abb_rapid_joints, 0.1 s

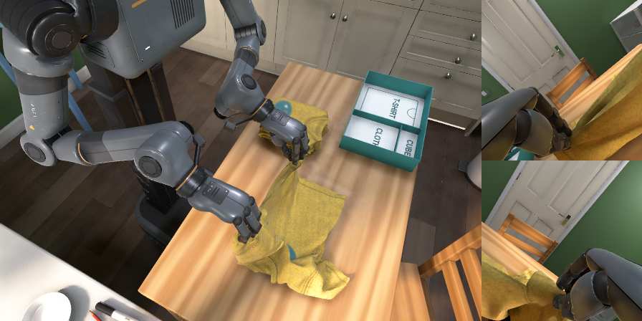R joints -19 21 -16 135 -2 -55 20, 484 -224 977, 35 3 -94, 93 8 35, 0, tips 17 42 122, 24 57 124, 6 55 124, -13 50 121. L joints 9 27 -63 115 -36 -78 77, 466 26 915, 35 3 -94, -93 -7 -35, 0, tips 16 -41 124, 24 -52 125, 6 -53 126, -13 -48 121. Torso joints 736. Base. Camera 626 -442 1541, -34 49 -80, 83 56 -1
T_ROB_R: MoveAbsJ [-18.8,21.2,-15.9,135.2,-2.0,-55.4,20.1], vmax, fine, tool0;
T_ROB_R: g_MoveTo 0.0;
T_ROB_R: Set_thumb [17.1,42.1,121.7];
T_ROB_R: Set_index [24.4,56.8,124.4];
T_ROB_R: Set_middle [5.6,54.6,123.7];
T_ROB_R: Set_ring [-12.9,50.5,120.8];
T_ROB_L: MoveAbsJ [9.2,26.8,-62.7,114.6,-35.5,-77.9,77.2], vmax, fine, tool0;
T_ROB_L: g_MoveTo 0.0;
T_ROB_L: Set_thumb [15.5,-40.5,124.4];
T_ROB_L: Set_index [23.9,-52.4,125.5];
T_ROB_L: Set_middle [5.6,-53.2,125.9];
T_ROB_L: Set_ring [-12.6,-48.1,121.3];
Set_torso [735.6];
Set_base [0.0,0.0,0.0];

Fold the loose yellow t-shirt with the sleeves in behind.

T_ROB_R: MoveAbsJ [-25.7,20.6,-16.9,135.4,-4.0,-49.7,19.5], vmax, fine, tool0;
T_ROB_R: Set_thumb [20.0,65.0,110.8];
T_ROB_R: Set_index [23.4,41.4,118.0];
T_ROB_R: Set_middle [5.6,47.9,120.7];
T_ROB_R: Set_ring [-13.0,50.4,120.8];
T_ROB_L: MoveAbsJ [6.0,27.5,-65.7,113.2,-39.0,-76.7,80.9], vmax, fine, tool0;
T_ROB_L: g_MoveTo 0.3;
T_ROB_L: Set_thumb [21.2,-72.1,109.4];
T_ROB_L: Set_index [22.0,-34.3,117.5];
T_ROB_L: Set_middle [5.6,-42.1,120.5];
T_ROB_L: Set_ring [-13.1,-48.3,121.3];
Set_base [0.2,0.0,0.0];
